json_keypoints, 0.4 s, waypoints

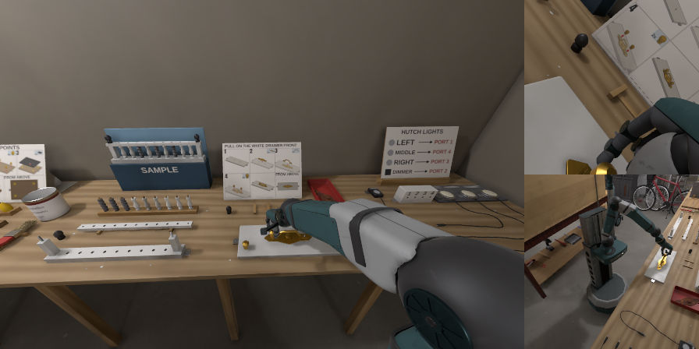R 496 245 904, 0 0 -100, 89 46 0, 9, tips 8 30 124, 21 62 125, 6 45 69. Base. Head 12 31. Camera 28 191 1451, 84 17 -52, 20 -98 0
{"arm": {"points": [496.0, 244.2, 1023.9, 483.6, 237.9, 903.9, 509.2, 251.2, 904.0], "thumb": [7.8, 29.5, 124.5], "index": [21.4, 62.1, 124.8], "middle": [6.5, 44.6, 69.1]}, "base": [0.0, 0.0, 0.000], "head": [0.201, 0.543]}

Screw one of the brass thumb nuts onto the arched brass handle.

{"arm": {"points": [496.0, 244.2, 1024.2, 483.2, 237.6, 904.2, 509.5, 251.3, 904.3], "thumb": [15.3, 27.0, 123.8], "index": [15.2, 66.9, 125.1], "middle": [6.5, 44.5, 68.3]}, "base": [0.1, 0.0, 0.000], "head": [0.201, 0.545]}
